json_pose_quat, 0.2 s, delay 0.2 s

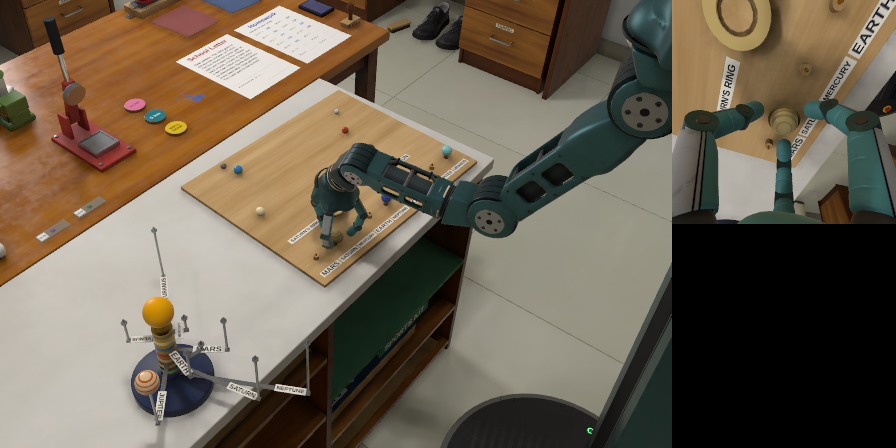R 584 -67 46, 0 -1 -100, -89 46 0, 50, tips 0 -33 152, 29 17 152, -29 17 152. Base. Camera 178 1018 1167, 25 -68 -69, -93 -36 2
{"arm": {"position": [0.584, -0.067, 0.046], "rotation": [0.002, 0.519, -0.855, 0.002], "gripper": 0.050, "thumb": [0.000, -0.033, 0.152], "index": [0.029, 0.017, 0.152], "middle": [-0.029, 0.017, 0.152]}, "base": [0.000, 0.000, 0.000]}

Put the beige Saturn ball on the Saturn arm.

{"arm": {"position": [0.584, -0.067, 0.045], "gripper": 0.034, "thumb": [0.000, -0.024, 0.152], "index": [0.020, 0.012, 0.152], "middle": [-0.021, 0.012, 0.152]}}
